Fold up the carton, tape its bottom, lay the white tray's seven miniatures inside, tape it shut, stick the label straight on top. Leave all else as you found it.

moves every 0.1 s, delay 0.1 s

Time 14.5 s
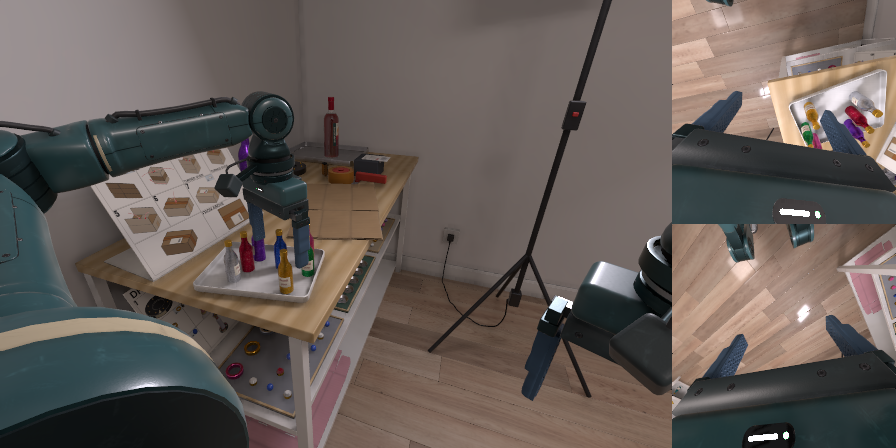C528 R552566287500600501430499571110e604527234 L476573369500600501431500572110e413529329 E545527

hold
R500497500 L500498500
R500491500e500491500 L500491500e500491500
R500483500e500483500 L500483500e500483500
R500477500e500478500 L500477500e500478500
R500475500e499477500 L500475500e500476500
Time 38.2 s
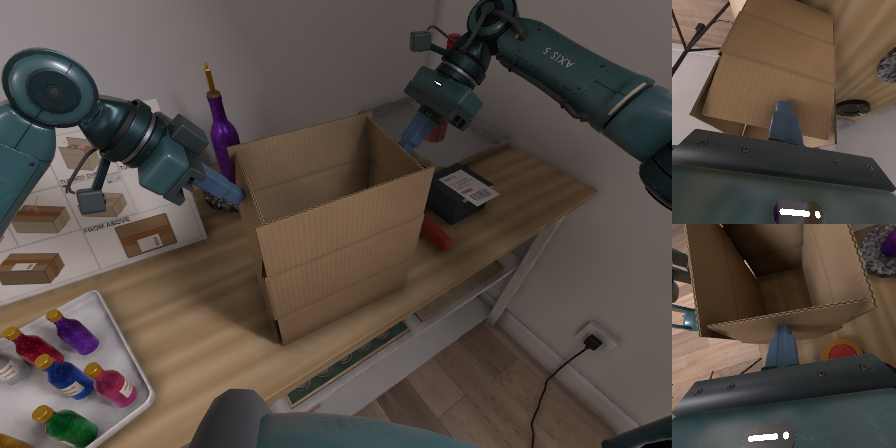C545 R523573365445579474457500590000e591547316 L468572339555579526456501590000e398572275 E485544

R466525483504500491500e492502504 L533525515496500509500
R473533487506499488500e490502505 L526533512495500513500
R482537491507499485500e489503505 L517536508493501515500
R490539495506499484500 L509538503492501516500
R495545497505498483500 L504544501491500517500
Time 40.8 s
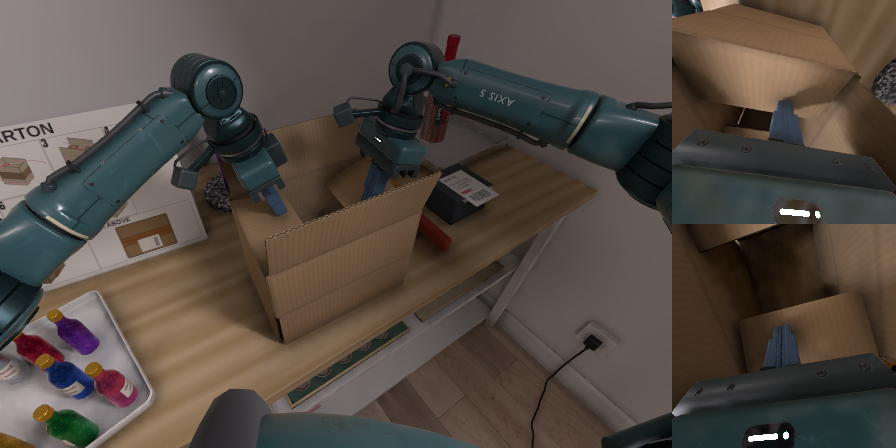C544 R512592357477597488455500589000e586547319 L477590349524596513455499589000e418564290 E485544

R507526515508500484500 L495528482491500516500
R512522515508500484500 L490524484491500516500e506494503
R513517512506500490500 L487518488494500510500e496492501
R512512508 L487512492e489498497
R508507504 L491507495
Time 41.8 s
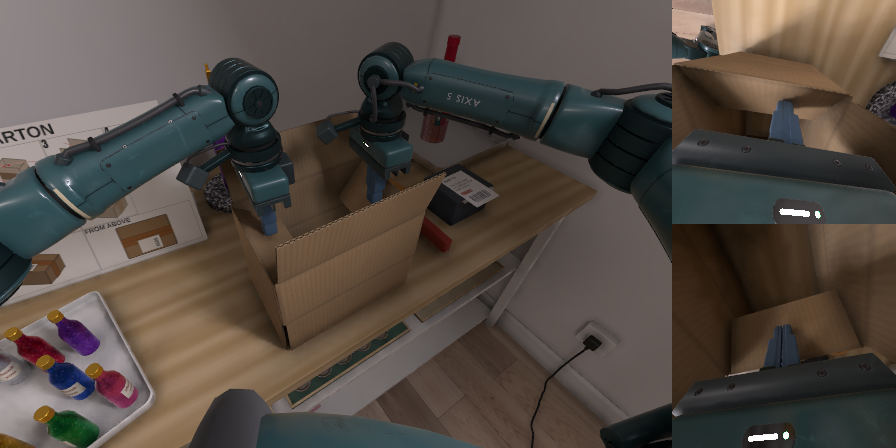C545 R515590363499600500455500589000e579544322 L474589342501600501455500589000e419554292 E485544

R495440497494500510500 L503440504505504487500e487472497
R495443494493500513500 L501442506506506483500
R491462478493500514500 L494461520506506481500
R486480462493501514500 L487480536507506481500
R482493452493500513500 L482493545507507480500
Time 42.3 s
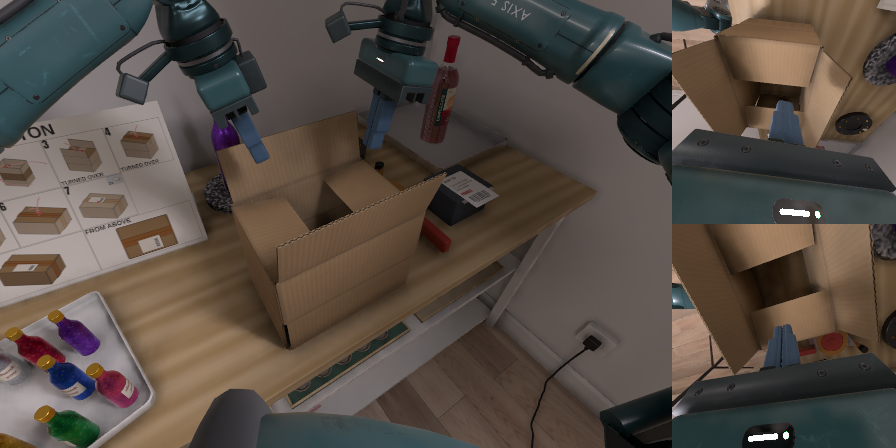C544 R511563356477597489455500589000e581535321 L473561349530595509464502593000e413539292 E485544

R482497449493500512500 L481496546507507481500
R484498452493500511500 L482497542507505483500
R486499458494500510500 L485498537506504485500
R486499460495500509500e513506494 L487499531505504487500
R484498455494500510500e512505493 L493499517
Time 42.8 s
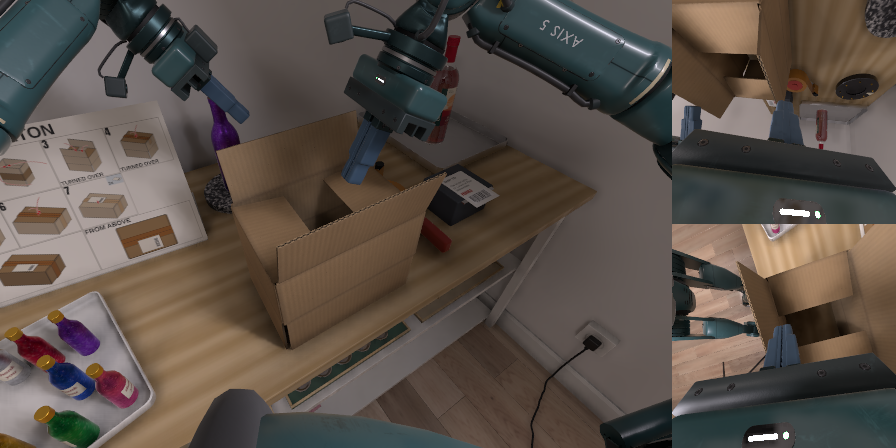C545 R503561333459589479455500589000e590540317 L465558369558580514475502597000e417540293 E485544

R484497453494500511500 L498500505
R490498470496500507500 L500500501501500500500
hold
hold
L501501500
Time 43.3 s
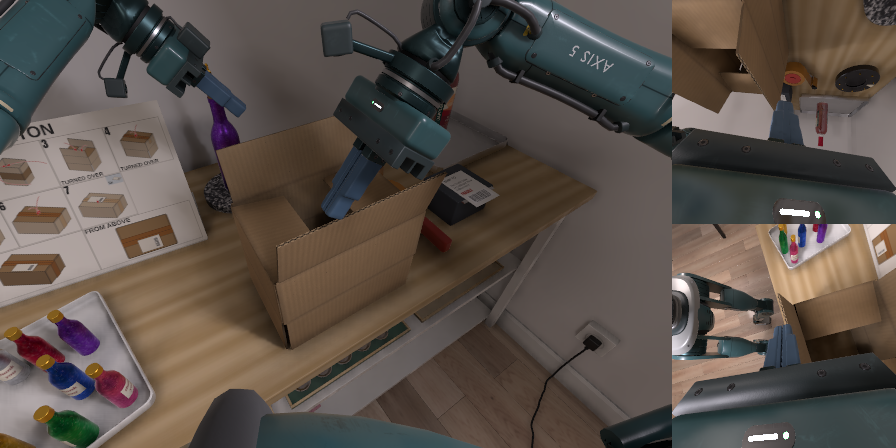C545 R497559316448581473455501589000e595542314 L463558374564576515477500597000e421538294 E485544

R500503497500499501500 L500504499500499500500
R500513487498495504500 L497516496501496496500
R501522480497492506500 L495527493502494493500
R499523486498493505500 L496527491502496495500
R496519496 L501521492
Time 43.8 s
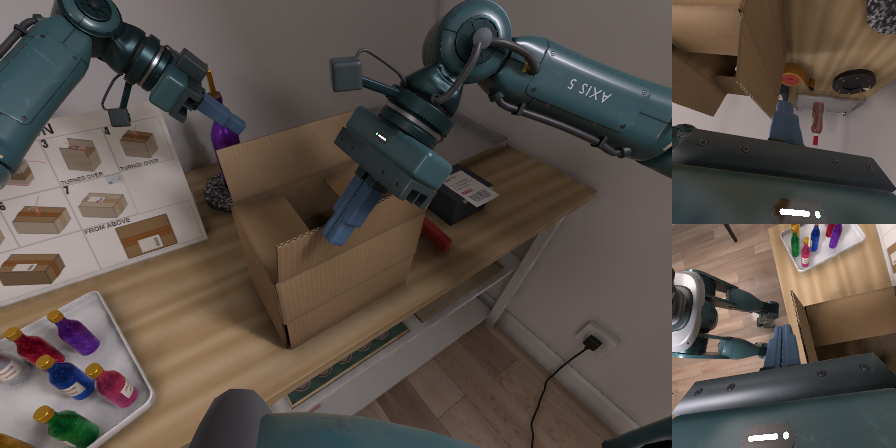C545 R498565311446578468449500586000e597546313 L462564372566572519472500596000e414548291 E485544

R495518502 L504519493500500499500
R492516508 L506516490
R486507520 L513506480
R480499531 L520499469
R479502535 L522502465500500500500
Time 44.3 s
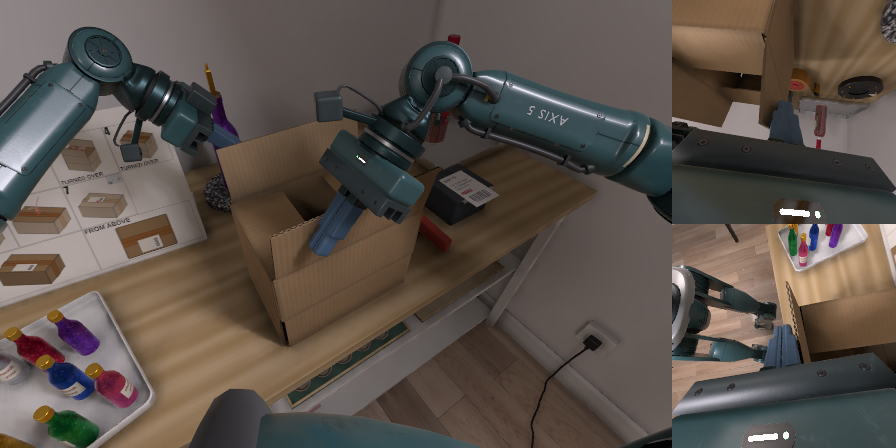C545 R492573316445576466447500585000e594551314 L466572364567571521471500596000e407558286 E485544

R481510535500500500500 L522510466
R489520532 L519520472
R497526529 L517526478e494517488
R505526522 L511527486
R508522517 L507523490499502499517
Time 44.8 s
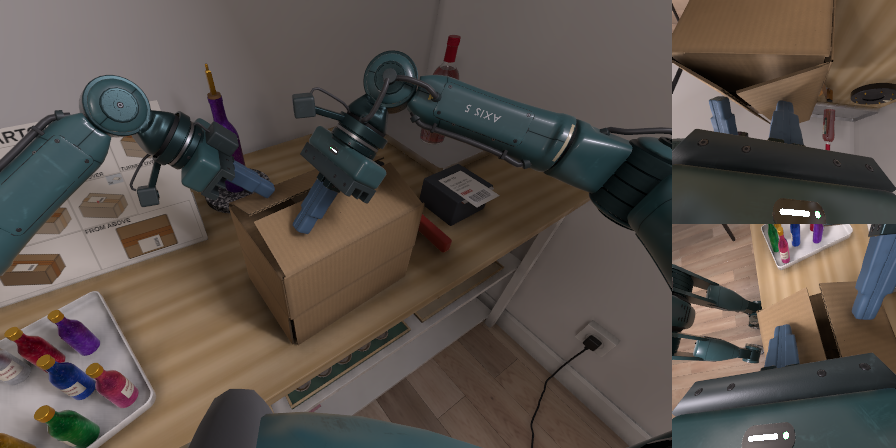C544 R486581332446576464446501584000e583554319 L474580350567571523469498595000e401568279 E485544

R507515511 L505516490
L503508489498502500534
L503503489498503501500
L503503490499503501534
L503503490499502500500
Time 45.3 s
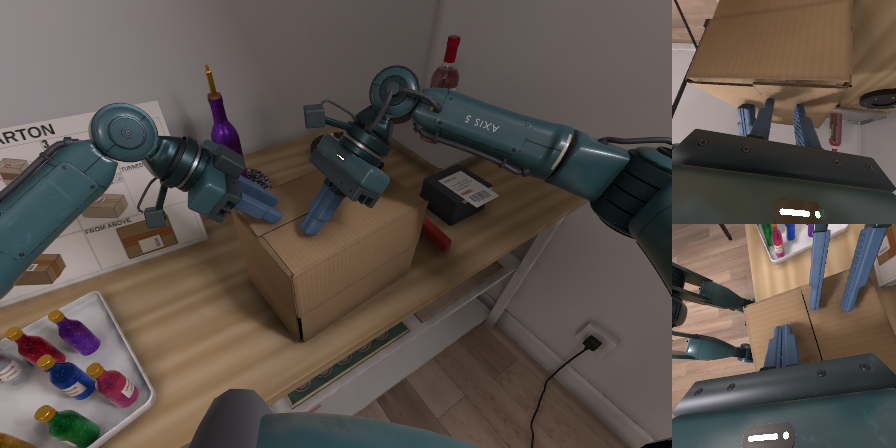C544 R488585335445575465446500584000e584556319 L476584345568570520472499596032e399572276 E485544

L502502490499502500533
L502502490499502500500
L502504491499502500500
L501508494499504501500
L500511496499505501500
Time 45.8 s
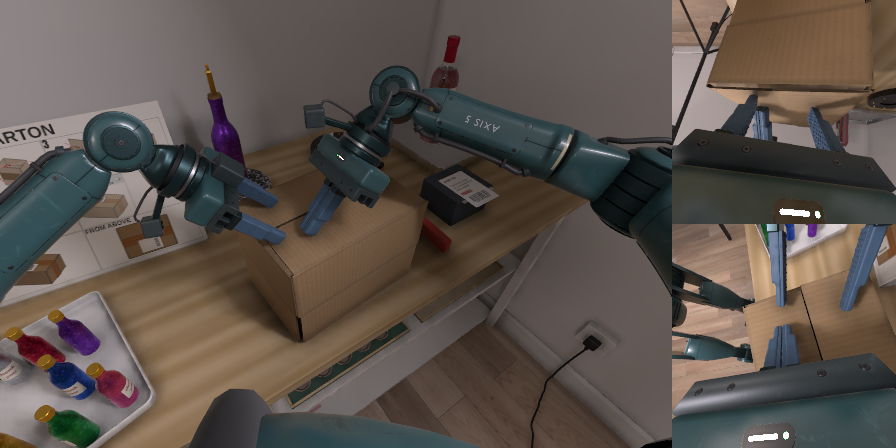C544 R488585335445576465446500584000e584556319 L477584340569570519475498597071e398573274 E485544

L500511497
hold
hold
hold
hold
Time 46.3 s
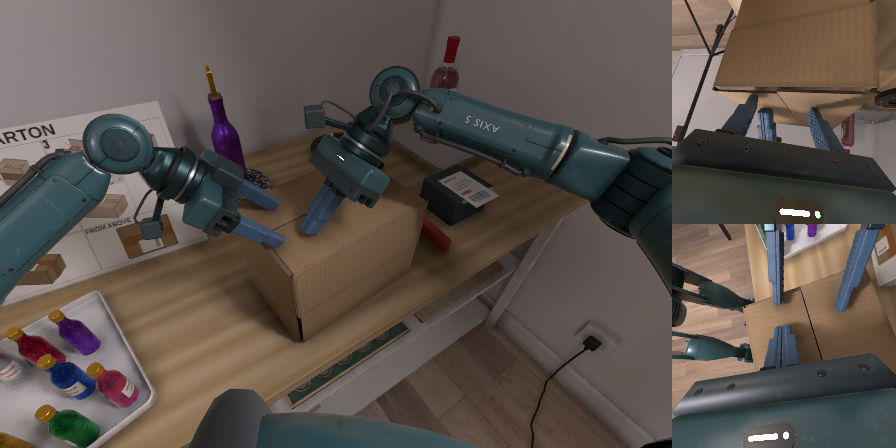C544 R488585335445576465446500584000e584556319 L478585339570569516479499598070e397574274 E485544

R512482513500506496516e505485501
R524463526499514492533e509473501
R535467538497523488500e513472498 L499510501499500502500
R542487547496530485540e513478496
R546500553496533484500
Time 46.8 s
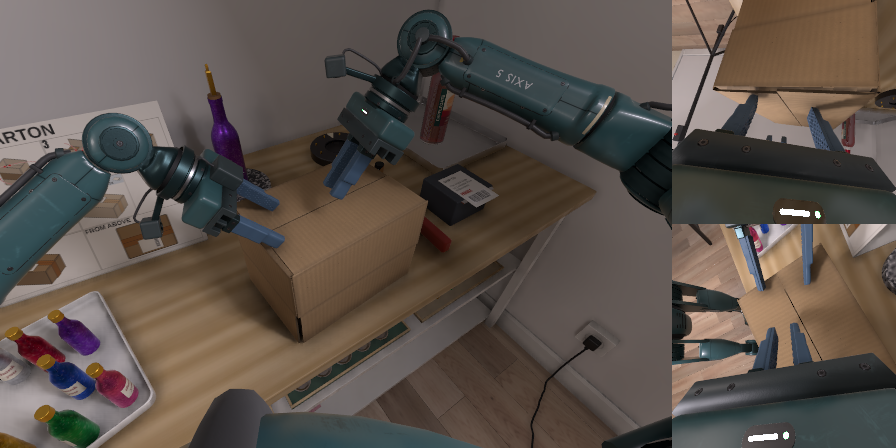C544 R500574348448582477471508595023e587548319 L478585339570569516479499598070e398574274 E485544

R547506553496533484532
R548511553496533483500
R547517550497533483500
R544527546497532483500
R541537542497533483500
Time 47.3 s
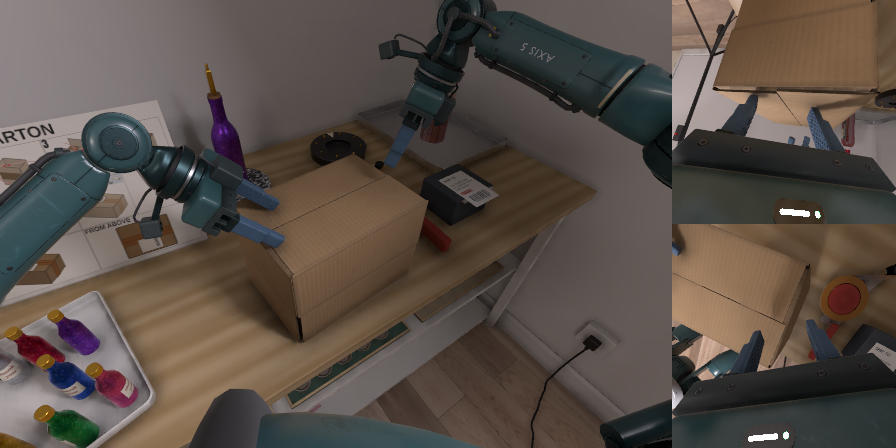C544 R526579376467594497536515592059e589541318 L478584339570569516479499598070e397574274 E485544

R535549533497533483500
R527558523497532483500
R521564516497528485500
R517562511498522488500
R509539506499512493500
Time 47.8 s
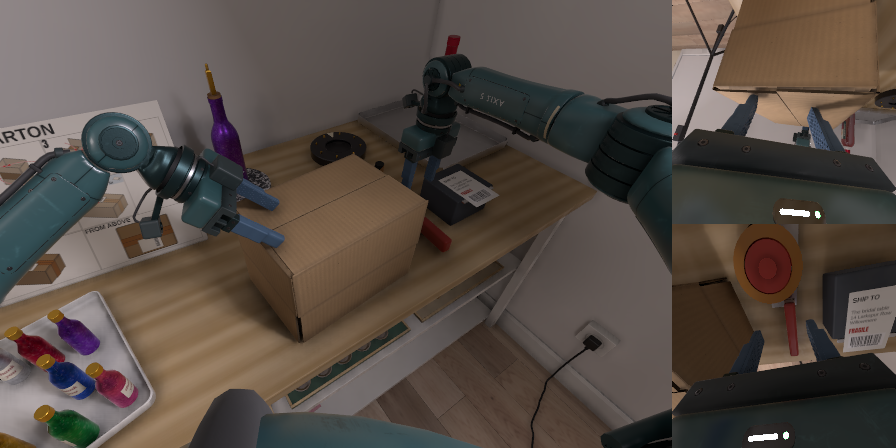C544 R542607390496600500583503555059e579547322 L478584339570569516479499598070e397574274 E485544

R502515502
R499503500
hold
R499505500500500500493
R498520500 L499510501499502502500
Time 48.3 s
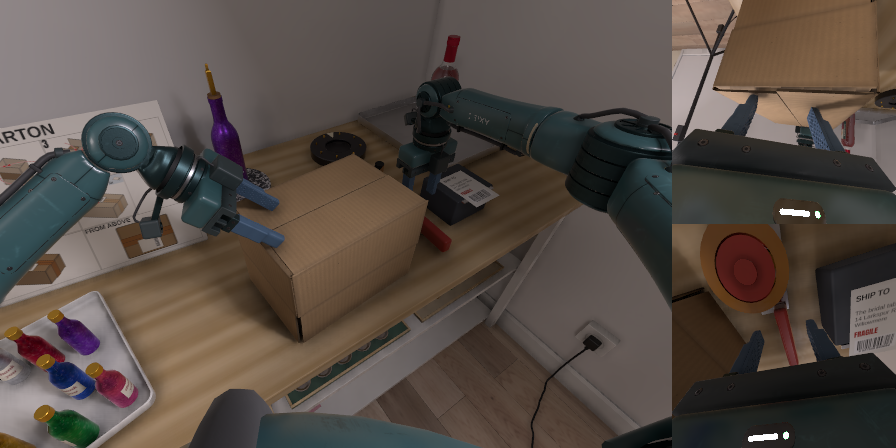C544 R543614391500600500587500549059e575550323 L477584339570569516479499598070e397574274 E485544

R496536499500500500486 L499510501499503502500
R497537499 L499510502499504502500
R498530499500499500492 L499510501499504502500
R499522500 L499510501499504502500
R499518500 L499510501499504502500
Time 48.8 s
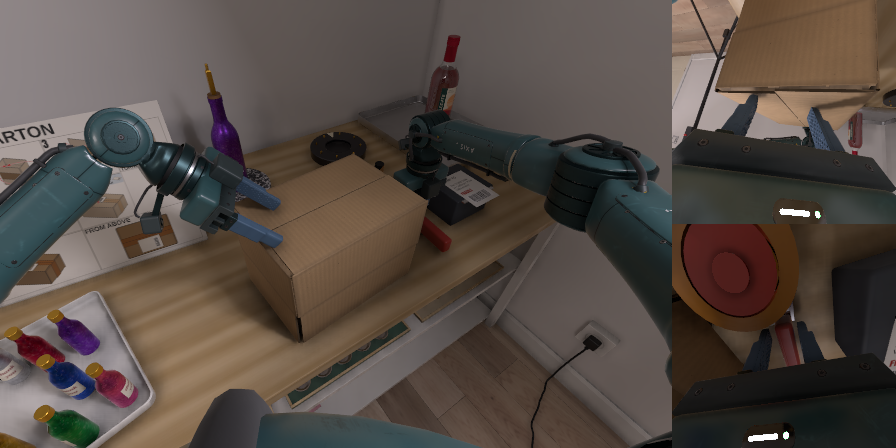C544 R542629390500600500587500549036e572557323 L478584339571569512484499599070e398573275 E485544

R500510501
hold
hold
R500501501500500500464
hold
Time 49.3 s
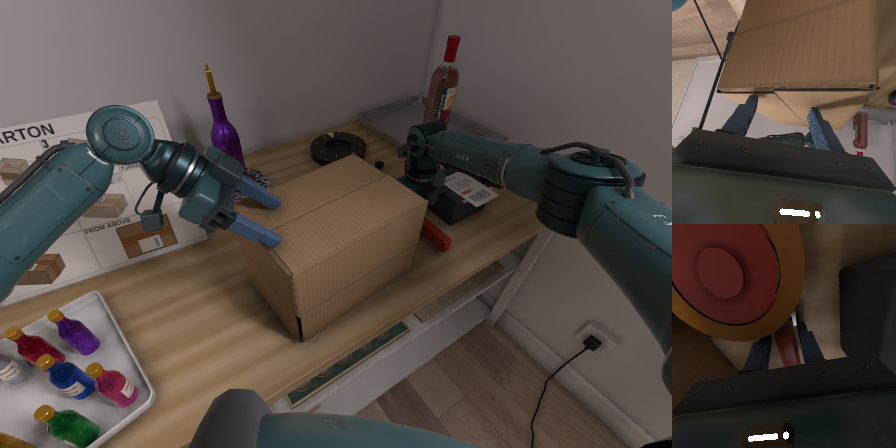C544 R542633390500600500587500550036e570560323 L477585339572569510488499599070e399573275 E485544

hold
hold
hold
hold
R500499500
R500491500
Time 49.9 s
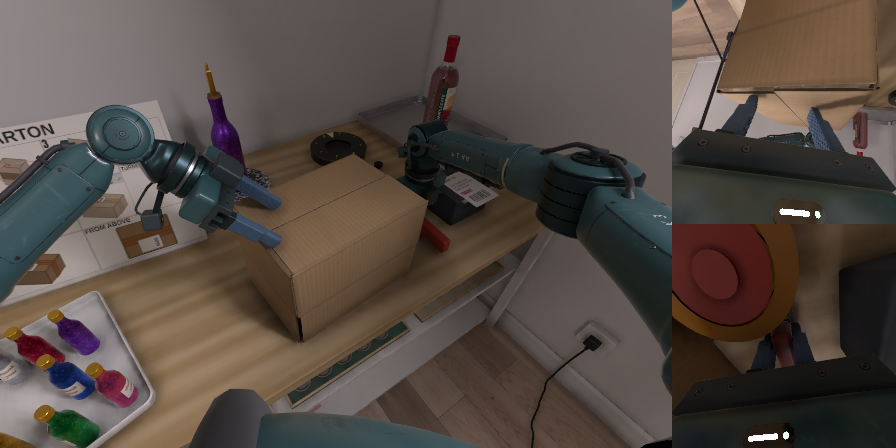C544 R542633390499600500587500550022e570560322 L477585339572569510488499599070e399573275 E485544

R500483501
R499486502
R499493501
hold
hold
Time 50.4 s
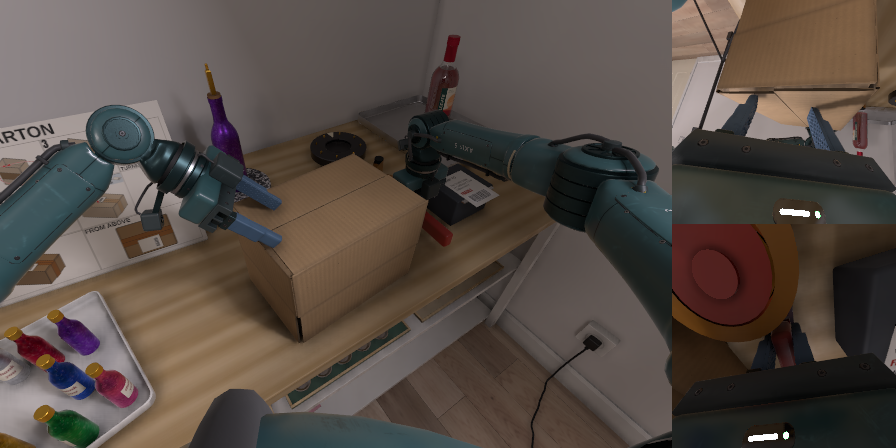C544 R542628390500600500587500550022e571557323 L477584339572569509488499599070e399573275 E485544

hold
R500500501501500501500
R499490501
R499473500
R499462495500503503500
R503462488497508507500
